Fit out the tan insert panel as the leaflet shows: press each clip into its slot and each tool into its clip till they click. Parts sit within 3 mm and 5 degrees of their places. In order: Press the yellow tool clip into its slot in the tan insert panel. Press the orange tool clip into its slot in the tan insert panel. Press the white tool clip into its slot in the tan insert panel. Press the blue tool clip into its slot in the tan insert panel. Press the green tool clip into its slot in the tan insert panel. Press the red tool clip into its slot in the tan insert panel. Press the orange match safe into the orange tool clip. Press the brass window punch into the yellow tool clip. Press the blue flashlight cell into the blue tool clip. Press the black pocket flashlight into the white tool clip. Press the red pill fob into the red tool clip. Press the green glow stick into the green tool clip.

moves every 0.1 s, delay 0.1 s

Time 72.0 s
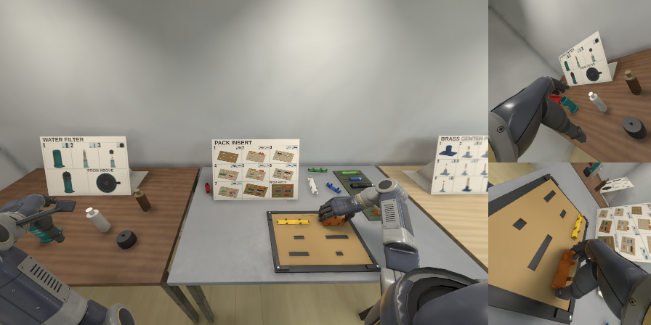C536 R595652354500598518400499505082t515500624i520601625m504591625r488591622l473591608e593616280 L371596315475593528561537430096t515512623i521394624m504394625r487393622l472396602e425627263 E487537

hold
hold
R500500499
R500496499
R499496499500500500500
hold
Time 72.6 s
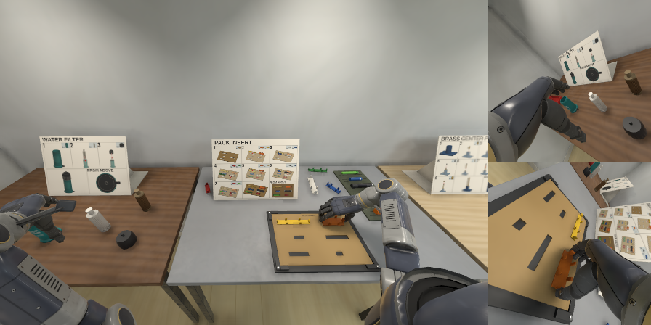C536 R595652354500599517400499505082t515500624i521600624m504591625r488591622l473591608e593616279 L371596315475593528561537430096t515512623i521394624m504394625r487393622l472396602e425627262 E487537

hold
hold
hold
hold
R499500499t500509501i500492502l500501500
R499502499t499500500i500499500l500501500
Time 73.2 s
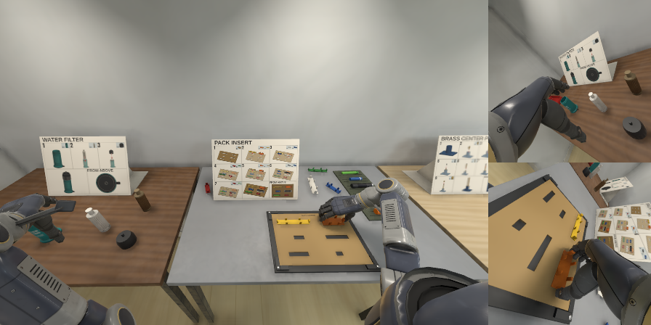C536 R595652354500599517400499505082t515500624i521600624m504591625r488591622l473591608e593616279 L371596315475593528561537430096t515512623i521394624m504394625r487393622l472396602e425627262 E487537

Rt500499500i500501500m500502500r500502500
Rt500498500i500503500m500503500r500503500l500502499
R500498499t500497500i500501501m500505500r500505500l500504498
R500494499t500492500i500503500m500510500r500509500l499511495
R500487499t500492499i500507497m500511500r500508500l499510496
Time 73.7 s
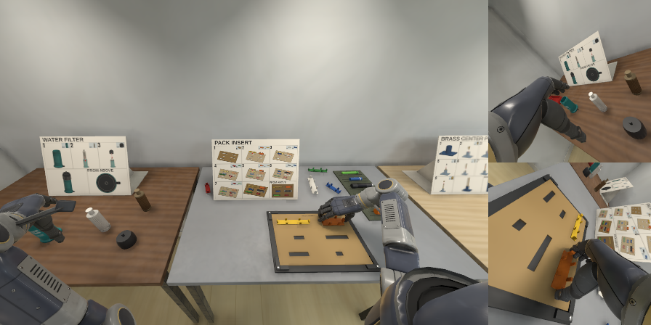C536 R595652354500599517400499505090t515495624i521604625m504596625r487595622l474592608e593616280 L371596315475593528561537430096t515512623i521394624m504394625r487393622l472396602e425627262 E487537

R500483499i500506497r500508500
R500488499i500501500r500505500l499505497
Ri500498501
hold
Rl501500500
